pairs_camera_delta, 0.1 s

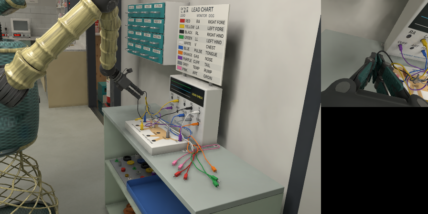R -122 -72 1646, 69 58 43, 33 28 -90, 3. Base. Camera 1328, 4 -96 -29

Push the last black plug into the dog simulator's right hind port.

position x=+9 y=-10 z=+11 rotation rx=+0.6 ry=-0.9 rz=-0.3 grip=-1 | base forward=+0 left=+0 turn_left=+0.0
